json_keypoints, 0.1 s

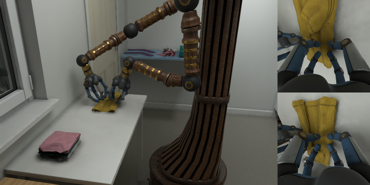R 629 120 845, -39 0 -92, 65 -71 -28, 39, tips 0 -29 179, 30 0 180, 1 30 180, -29 0 179. L 525 119 845, 38 -1 -93, -67 -70 -27, 39, tips 0 30 179, 28 0 179, 0 -28 179, -30 1 179. Base. Camera 82 1592 1521, 17 -91 -38, -98 -18 -1
{"right": {"points": [675.9, 119.9, 955.2, 610.3, 141.4, 852.7, 648.5, 99.4, 836.5], "thumb": [0.0, -28.7, 178.9], "index": [29.6, 0.1, 179.6], "middle": [1.1, 29.9, 179.6], "ring": [-29.4, 0.0, 179.2]}, "left": {"points": [479.5, 119.3, 956.5, 505.1, 97.9, 837.5, 544.4, 139.1, 853.3], "thumb": [0.0, 30.2, 179.1], "index": [28.5, 0.0, 178.7], "middle": [-0.1, -28.5, 178.7], "ring": [-29.6, 1.1, 179.3]}, "base": [0.0, 0.0, 0.000]}

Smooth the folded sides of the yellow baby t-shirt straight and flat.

{"right": {"points": [670.9, 127.4, 964.8, 609.9, 148.7, 859.5, 648.2, 107.3, 845.1], "thumb": [0.0, -29.4, 178.7], "index": [29.5, 0.1, 178.6], "middle": [0.1, 28.9, 178.6], "ring": [-29.6, 0.3, 179.8]}, "left": {"points": [476.5, 127.3, 964.1, 504.5, 106.3, 845.7, 542.9, 147.6, 861.9], "thumb": [0.0, 29.1, 178.8], "index": [28.4, -0.1, 178.8], "middle": [-0.1, -28.3, 178.8], "ring": [-28.8, 0.4, 179.7]}, "base": [0.0, -0.2, 0.000]}
